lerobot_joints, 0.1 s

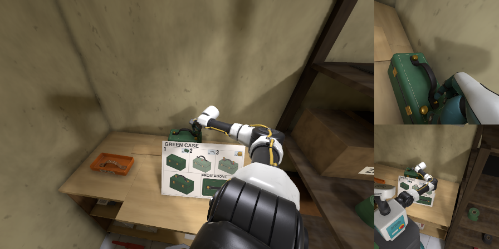R joints -9 72 79 61 -42 22, 397 -677 980, 0 0 -100, 90 -44 0, 15, tips 14 25 124, 15 68 125, 7 43 74, -10 40 66, -21 39 59. Torso joints 451. Base. Head -54 37. Camera 40 -78 1568, 47 -65 -60, -81 -58 0
{"j1.pos": -9.3, "j2.pos": 72.1, "j3.pos": 78.8, "j4.pos": 60.8, "j5.pos": -42.4, "j6.pos": 22.1, "grip.pos": 16, "thumb_x.pos": 14.3, "thumb_y.pos": 25.4, "thumb_z.pos": 123.9, "index_x.pos": 14.8, "index_y.pos": 68.3, "index_z.pos": 125.3, "middle_x.pos": 6.5, "middle_y.pos": 42.9, "middle_z.pos": 74.0, "ring_x.pos": -10.0, "ring_y.pos": 40.4, "ring_z.pos": 65.7, "little_x.pos": -20.9, "little_y.pos": 39.3, "little_z.pos": 59.2, "t1.pos": 451.3, "forward.pos": 0.0, "left.pos": 0.0, "turn_left.pos": 0.0, "pan.pos": -54.5, "tilt.pos": 36.7}

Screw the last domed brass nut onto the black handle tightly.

{"j1.pos": -7.3, "j2.pos": 71.1, "j3.pos": 75.5, "j4.pos": 71.3, "j5.pos": -41.1, "j6.pos": 3.0, "grip.pos": 15, "thumb_x.pos": 14.2, "thumb_y.pos": 25.1, "thumb_z.pos": 123.9, "index_x.pos": 15.0, "index_y.pos": 68.0, "index_z.pos": 125.3, "middle_x.pos": 6.5, "middle_y.pos": 43.1, "middle_z.pos": 74.2, "ring_x.pos": -10.0, "ring_y.pos": 40.4, "ring_z.pos": 65.5, "little_x.pos": -21.4, "little_y.pos": 39.5, "little_z.pos": 58.7, "t1.pos": 451.3, "forward.pos": -0.1, "left.pos": 0.0, "turn_left.pos": 0.0, "pan.pos": -54.5, "tilt.pos": 36.7}
